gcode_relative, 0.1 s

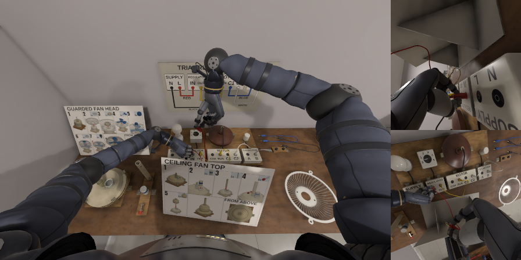R 457 -14 345, -57 53 -63, 26 -61 -75, 0, tips 18 37 124, 18 58 127, 7 45 63, -10 43 56, -22 42 51. L 502 23 71, 29 -69 -66, 86 49 -14, 0, tips 14 -40 122, 15 -61 126, 7 -45 63, -10 -43 56, -22 -42 51. Base. Head 0 50. Camera 126 0 714, 64 0 -76, 0 -100 0

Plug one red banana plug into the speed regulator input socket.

G4 P0
